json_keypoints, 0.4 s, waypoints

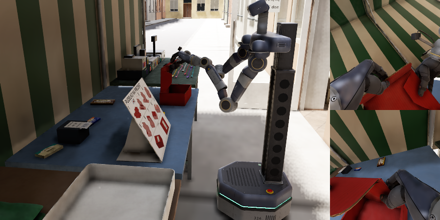R 629 -126 964, 3 85 -52, 99 -8 -8, 2, tips 13 33 123, 22 49 125, 4 51 125, -12 53 120, -27 52 109. L 577 -42 1065, 78 -33 -53, -49 22 -85, 0, tips 16 -42 123, 20 -55 124, 5 -53 125, -12 -51 121, -28 -52 110. Base. Camera 412 1985 1398, 11 -94 -31, -99 -11 -1
{"right": {"points": [626.0, -228.1, 1026.4, 617.9, -124.8, 964.8, 640.2, -126.6, 962.9], "thumb": [13.2, 32.8, 123.4], "index": [21.7, 49.2, 125.1], "middle": [3.7, 51.2, 124.7], "ring": [-11.8, 53.0, 119.6], "little": [-26.6, 52.4, 108.5]}, "left": {"points": [483.4, -2.6, 1129.2, 572.1, -39.9, 1056.8, 581.8, -44.3, 1073.7], "thumb": [15.8, -41.8, 123.3], "index": [20.4, -54.7, 124.0], "middle": [5.4, -53.3, 125.4], "ring": [-12.3, -50.9, 121.3], "little": [-27.8, -52.1, 109.6]}, "base": [0.0, 0.0, 0.000]}

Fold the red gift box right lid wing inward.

{"right": {"points": [626.5, -226.6, 1023.1, 619.0, -124.1, 960.4, 638.9, -125.6, 958.7], "thumb": [14.1, 59.7, 112.5], "index": [19.0, 29.1, 115.2], "middle": [4.6, 42.0, 119.9], "ring": [-11.4, 51.6, 118.8], "little": [-26.7, 51.8, 108.3]}, "left": {"points": [479.0, -2.5, 1107.3, 565.5, -39.6, 1032.2, 575.9, -44.1, 1049.1], "thumb": [15.6, -39.1, 123.5], "index": [20.8, -57.0, 124.0], "middle": [5.5, -55.7, 125.3], "ring": [-12.5, -53.4, 121.4], "little": [-27.8, -55.1, 109.6]}, "base": [-0.1, 0.6, 0.000]}
